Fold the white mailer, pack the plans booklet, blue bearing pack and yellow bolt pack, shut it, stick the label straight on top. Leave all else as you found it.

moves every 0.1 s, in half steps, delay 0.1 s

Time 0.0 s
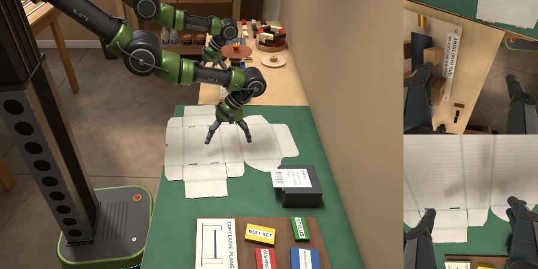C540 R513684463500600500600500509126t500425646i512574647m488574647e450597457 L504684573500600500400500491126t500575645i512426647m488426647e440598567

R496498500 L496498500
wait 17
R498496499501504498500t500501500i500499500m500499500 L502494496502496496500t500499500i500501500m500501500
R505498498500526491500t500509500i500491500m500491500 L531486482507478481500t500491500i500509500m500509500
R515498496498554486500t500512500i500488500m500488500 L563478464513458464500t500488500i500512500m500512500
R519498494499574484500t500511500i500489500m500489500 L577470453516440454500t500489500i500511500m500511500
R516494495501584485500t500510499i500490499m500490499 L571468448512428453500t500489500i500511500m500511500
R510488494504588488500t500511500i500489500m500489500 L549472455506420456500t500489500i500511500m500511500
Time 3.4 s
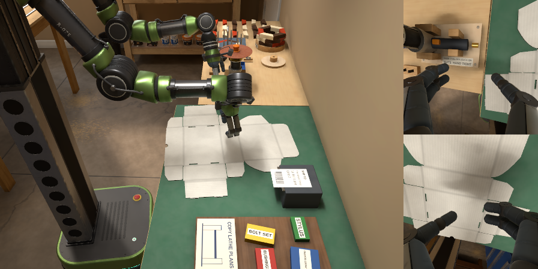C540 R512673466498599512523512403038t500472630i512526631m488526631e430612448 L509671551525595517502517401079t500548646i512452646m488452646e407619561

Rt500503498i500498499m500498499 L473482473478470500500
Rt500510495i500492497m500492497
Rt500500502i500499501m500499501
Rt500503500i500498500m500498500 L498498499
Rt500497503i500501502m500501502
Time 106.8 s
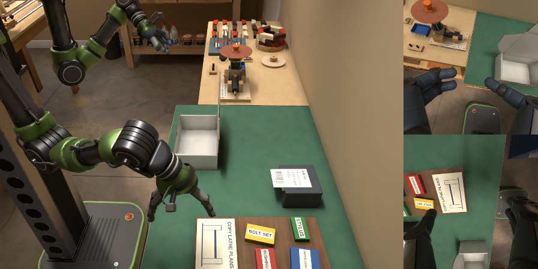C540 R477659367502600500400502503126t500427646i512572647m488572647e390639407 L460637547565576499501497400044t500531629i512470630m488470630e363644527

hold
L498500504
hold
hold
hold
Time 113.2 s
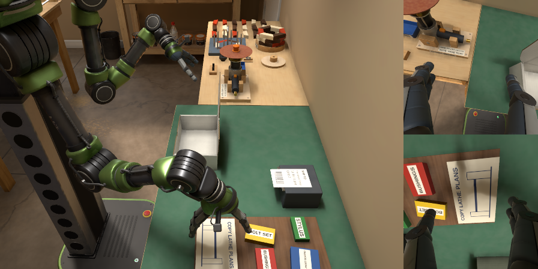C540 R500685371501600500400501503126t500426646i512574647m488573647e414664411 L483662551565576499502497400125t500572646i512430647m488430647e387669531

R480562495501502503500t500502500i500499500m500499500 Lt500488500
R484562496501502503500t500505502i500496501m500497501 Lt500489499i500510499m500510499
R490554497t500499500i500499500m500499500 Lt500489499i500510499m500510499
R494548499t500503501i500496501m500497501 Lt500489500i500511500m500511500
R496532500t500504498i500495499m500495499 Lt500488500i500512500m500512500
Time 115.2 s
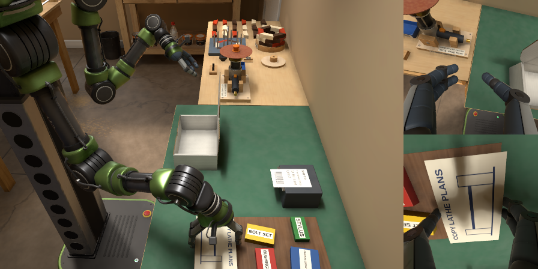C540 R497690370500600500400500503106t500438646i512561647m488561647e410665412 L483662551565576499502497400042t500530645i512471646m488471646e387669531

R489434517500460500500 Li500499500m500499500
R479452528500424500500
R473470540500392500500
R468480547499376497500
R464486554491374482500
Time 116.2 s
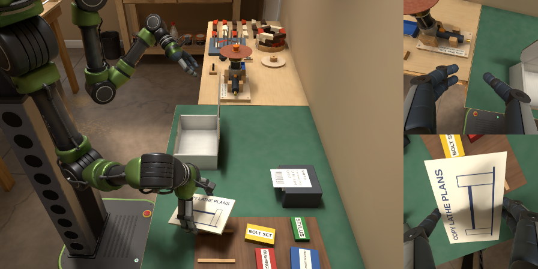C540 R486680387538592491470503405106t500438646i512561647m488561647e396668420 L483662551565576499502497400045t500532646i512470647m488470647e387669531

R460490558419406446500
R466492550411408460500
R471494544403410474500
R475494537399412488500
R478494531395412499500
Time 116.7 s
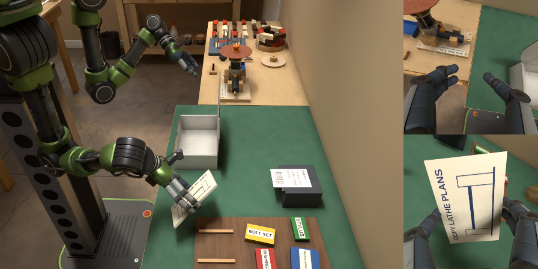C540 R480679397572566479525447419106t500438646i512561647m488561647e376668432 L483662551565576499502497400045t500532646i512470647m488470647e387669531

R479494528393414509500
R481496524393414518500
R484494523395416526500
R485494521395418535500
R485492521397418540500
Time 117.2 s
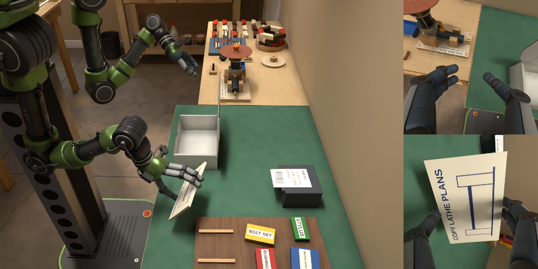C540 R477678402578559479560420499106t500438646i512561647m488561647e368667430 L483662551565576499502497400045t500532646i512470647m488470647e387669531

R484492523399418546500
R484492523402418549500
R482492527405418556500
R480490530410418560500
R477488538420416570500
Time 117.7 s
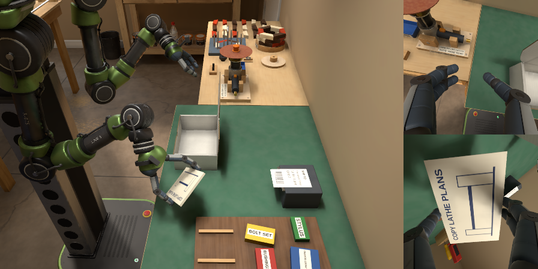C540 R474677407568570478556469577106t500438646i512561647m488561647e368667424 L483662551565576499502497400045t500532646i512470647m488470647e387669531

R472486547432412578500
R468484555449408584500
R466484564467402584500
R472486573483400579500
R484490586494398571500
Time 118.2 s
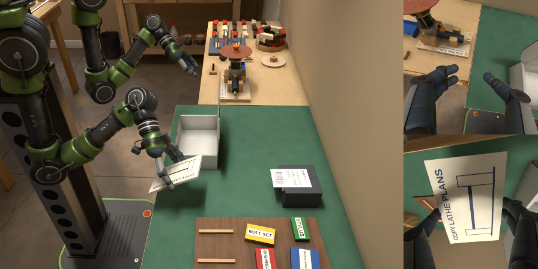C540 R468675421531594487490517598106t500438646i512561647m488561647e376668423 L483662551565576499502497400045t500532646i512470647m488470647e387669531

R506498608500402558500
R528504628503406548500
R543510642503408539500
R548510649502406532500
R551512653501402521500
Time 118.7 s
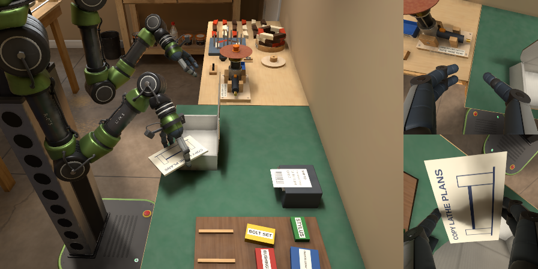C540 R472676444506600498434505575106t500438646i512561647m488561647e392669428 L483662551565576499502497400045t500532646i512470647m488470647e387669531

R549512652501396512500
R548512654501392503500
R546512646502396501500
R532508606503424499500
R519504561503456499500
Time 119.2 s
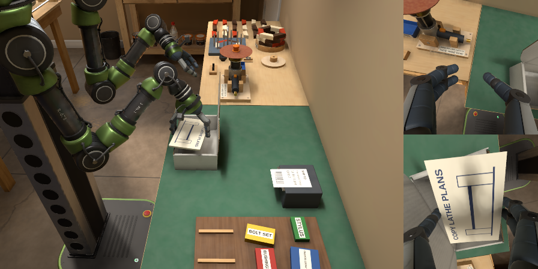C540 R482679473501600499401501515106t500438646i512561647m488561647e402667436 L483662551565576499502497400045t500532646i512470647m488470647e387669531

R506502523
hold
hold
hold
hold
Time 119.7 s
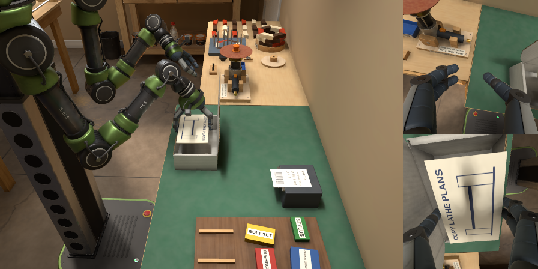C540 R483679476501600500400501507106t500438646i512561647m488561647e403667436 L483662551565576499502497400045t500532646i512470647m488470647e387669531

hold
R496498498 L497498496
R496498496
hold
hold
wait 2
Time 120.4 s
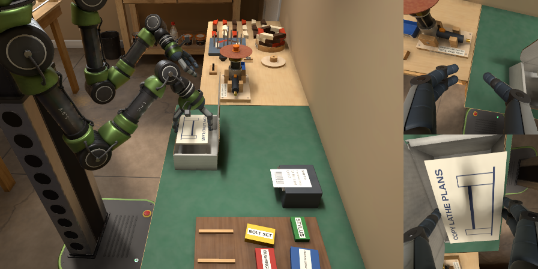C540 R483679475501600500400501507106t500438646i512561647m488561647e402667436 L483662551565576499502497400045t500532646i512470647m488470647e387669531

R506516496500500518500
R513536493501498534500
R513554493501498534500
R509566496503500521500
R502568496
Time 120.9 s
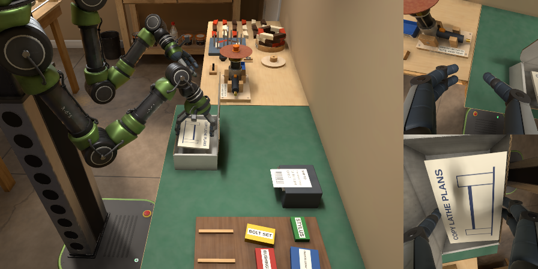C540 R484688475485599501401485507106t500438646i512561647m488561647e407666437 L484662551565576499502497400045t500532646i512470647m488470647e387669531

R496566498
R496554498
R496544498t500506501i500496500m500497500
R498530499t500502500i500499500m500499500
R498516499t500499500i500501500m500501500
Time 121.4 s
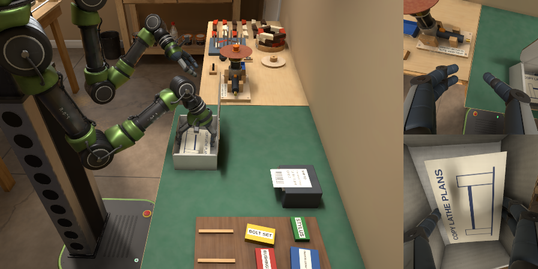C540 R484697475484599501402484507107t500438646i512561647m488562647e404667436 L483662551565576499502497400045t500532646i512470647m488470647e387669531

Rt500498500i500502500m500502500
Rt500497500i500503500m500503500
Rm500503500
Ri500503500
Ri500504500m500504500
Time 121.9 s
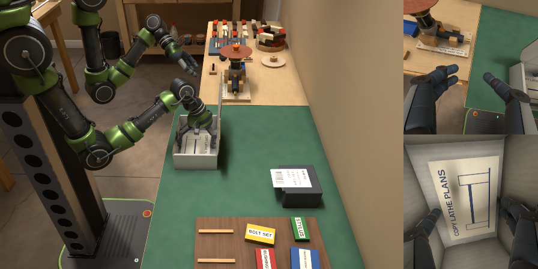C540 R484698475484599501401484507110t500435646i512562648m488562648e404667435 L483662551565576499502497400045t500532646i512470647m488470647e387669531

hold
Ri500505499m500505499
R496498500t500503499i500501498m500502498
R496486500t500504499i500500498m500500498
R496468500500500496500t500503500i500499499
R494436499500500487500i500502499m500502499
R488412496497502479500t500506501i500496501m500497501
R480408477496516476500t500510501i500493501m500494501
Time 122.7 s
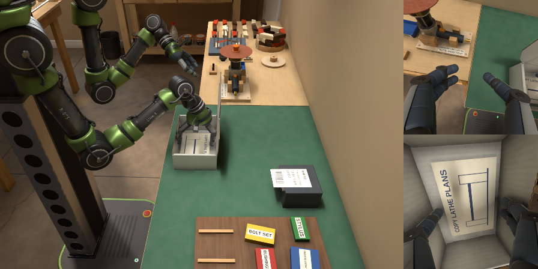C540 R484692475488599501401488507105t500439646i512561647m488561647e404667436 L483662551565576499502497400045t500532646i512470647m488470647e387669531

R470416452495536479500t500509501
R462438414496562487500t500498499i500502499m500502499
R468464421496556494500t500500499i500498499m500498499 L498498499
R479484447497538496500
hold
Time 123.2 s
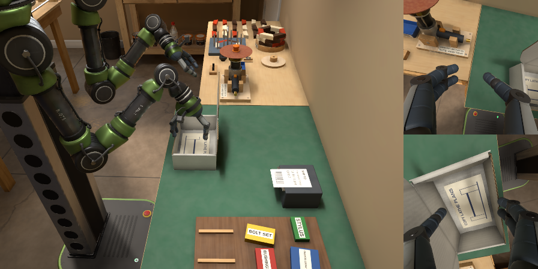C540 R479679463500600500407500536092t500446646i512555647m488556647e399668433 L483662551565576499502497400045t500532646i512470647m488470647e387669531

Rt500499500i500501500m500501500
Rt500504500i500497500m500497500
Rt500500499i500499500m500500499
R497498496500502500500t500504500i500497500m500497500
R494496486500510500500t500499500i500499500m500498500
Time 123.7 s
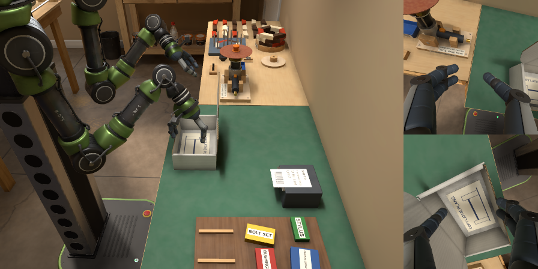C540 R478678462500600499408500538088t500448645i512553647m488554646e399668433 L483662551565576499502497400045t500532646i512470647m488470647e387669531

R493496474500518500500
R492494467500524500500t500498500
R486492453501532498500
R472490417499556493500
R459486381498576486500
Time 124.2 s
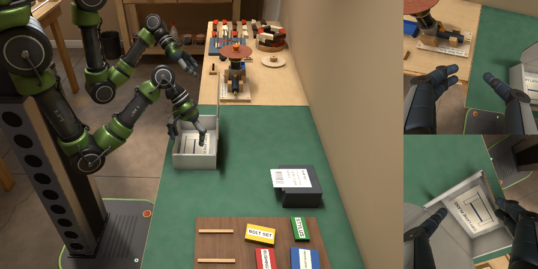C540 R477677456500600499414501552088t500447645i512552647m488552647e397668431 L483662551565576499502497400045t500532646i512470647m488470647e387669531

R448484358496588476500
R446484348496592469500
R454486350492592462500
R478490357493596456500
R526498377498604445500
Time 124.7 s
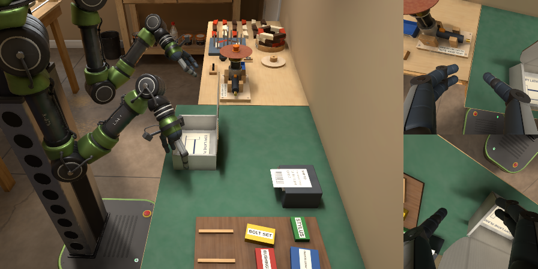C540 R469675428517598493460513591088t500447645i512552647m488552647e383669425 L483661551565576499502497400045t500532646i512470647m488470647e387669531

R569506394509608433500
R592510410527606424500
R593512421545600419500
R580510433563594419500
R564508443577590422500
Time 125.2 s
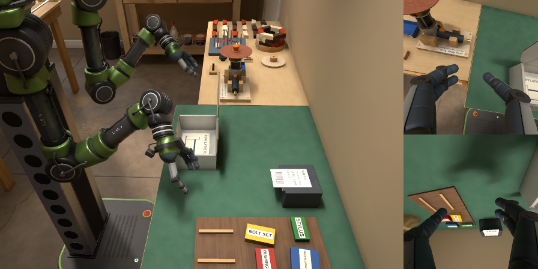C540 R484676409551584484534498594088t500447645i512552647m488552647e385669426 L484662551565576499502497400045t500532646i512470647m488470647e387669531

R551506452587588429500
R545506460594586437500
R540506464599586444500
R540504469602588453500
R538502470605590461500
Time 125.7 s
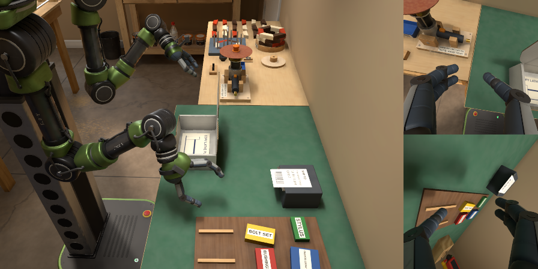C540 R495678400578562489561431538088t500447645i512552647m488552647e387669426 L483662551565576499502497400045t500532646i512470647m488470647e387669531

R539502470606590470500
R540502469608590480500
R546502467609590492500
R549502464609590505500
R558502460606590520500
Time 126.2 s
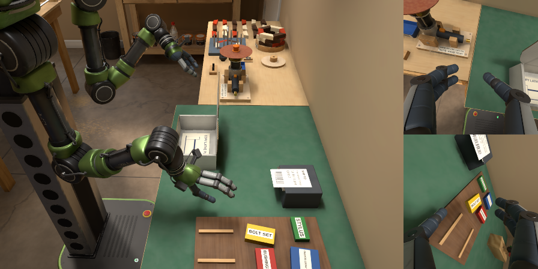C540 R504678394578559482542428446088t500447645i512552647m488552647e397669422 L483662551565576499502497400045t500532646i512470647m488470647e387669531

R568502453603590536500
R580502444594590549500
R593504435581590565500
R602504430566590573500
R604502431550598565500
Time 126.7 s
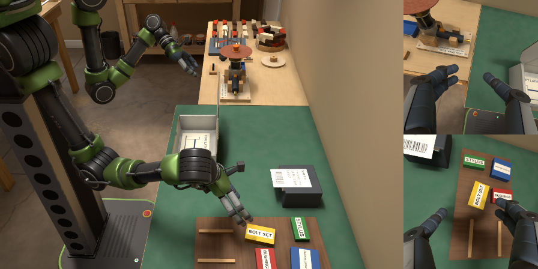C540 R519680383545589490502487401088t500447645i512552647m488552647e427658406 L483661551565576499502497400045t500532646i512470647m488470647e387669531

R600502434534610548500
R596504438520624528500
R590506440510634512500
R589508439511638505500
R590508440516638504500
